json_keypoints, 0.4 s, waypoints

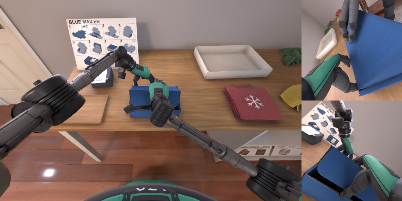R 485 -12 124, 42 2 -91, 91 0 42, 96, tips 16 -12 123, 22 104 125, 4 106 125, -12 107 121, -28 105 102. L 609 38 66, 7 1 -100, -6 100 1, 61, tips 15 -11 125, 23 -87 125, 6 -87 125, -10 -41 61, -21 -39 56. Base. Head 0 49. Camera 102 0 585, 61 0 -79, 0 -100 0
{"right": {"points": [435.2, -15.3, 232.7, 432.7, -12.6, 99.5, 538.1, -12.2, 148.0], "thumb": [16.1, -12.3, 122.8], "index": [21.5, 104.0, 124.8], "middle": [4.1, 106.3, 125.4], "ring": [-12.1, 106.6, 121.1], "little": [-28.3, 104.6, 102.1]}, "left": {"points": [600.5, 36.5, 186.2, 606.4, 78.7, 66.9, 611.0, -2.2, 66.0], "thumb": [14.6, -11.2, 124.6], "index": [22.9, -87.2, 125.2], "middle": [5.9, -87.2, 125.1], "ring": [-9.5, -40.6, 61.4], "little": [-20.7, -39.3, 55.6]}, "base": [0.0, 0.0, 0.000], "head": [0.000, 0.852]}

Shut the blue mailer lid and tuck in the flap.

{"right": {"points": [467.9, -16.1, 226.1, 464.9, -13.5, 92.8, 570.4, -13.1, 141.0], "thumb": [15.9, -8.7, 123.8], "index": [21.5, 105.5, 124.7], "middle": [4.0, 106.3, 125.4], "ring": [-12.1, 106.8, 121.1], "little": [-28.3, 104.9, 102.1]}, "left": {"points": [599.7, 36.8, 185.2, 605.5, 83.1, 66.0, 610.3, -6.1, 65.1], "thumb": [15.5, -4.9, 124.6], "index": [23.9, -88.5, 125.2], "middle": [5.9, -89.2, 125.1], "ring": [-10.5, -40.7, 61.9], "little": [-20.9, -40.4, 56.0]}, "base": [0.0, 0.1, 0.000], "head": [-0.001, 0.849]}
